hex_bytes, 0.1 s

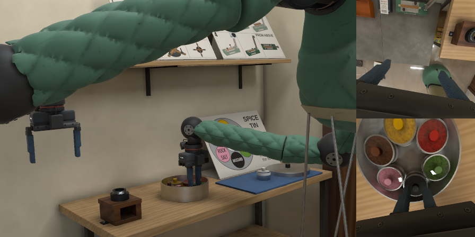R 46 416 1528, 0 100 0, 78 0 62, 25. L -341 212 1113, 0 100 0, 86 0 52, 110. Base. Camera 1295, 0 11 99, 100 4 0

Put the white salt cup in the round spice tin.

7FD85274E800800800C5B800800800800800800000800800800
